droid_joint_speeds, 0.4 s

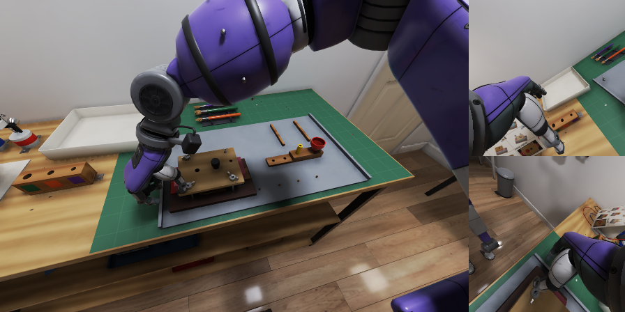R joints 143 13 -117 105 122 -42 -30, 393 79 94, 5 -20 -98, -25 95 -21, 29, tips 21 16 125, 15 77 125, 7 44 74, -10 40 66. L joints 142 75 -74 106 87 -93 30, 477 353 328, 0 0 -100, -100 0 0, 96, tips 15 12 123, 21 -106 124, 4 -106 125, -13 -107 122. Torso joints 386. Base. Head -14 48. Camera 176 -19 424, 65 -16 -74, -24 -97 0

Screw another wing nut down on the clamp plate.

[-0.01, 0.12, -0.03, -0.04, 0.07, -0.07, -0.19, 0.75, -0.013, 0.005, -0.002, 0.000, 0.000, 0.000, 0.000, 0.000, 0.000, 0.000, 0.000, 0.000, 0.00, 0.00, 0.00, 0.01, 0.00, 0.00, 0.01, 0.00, 0.000, 0.000, 0.000, 0.000, 0.000, 0.000, 0.000, 0.000, 0.000, 0.000, 0.000, 0.000, 0.000, 0.000, 0.000, 0.000, 0.00, 0.00]
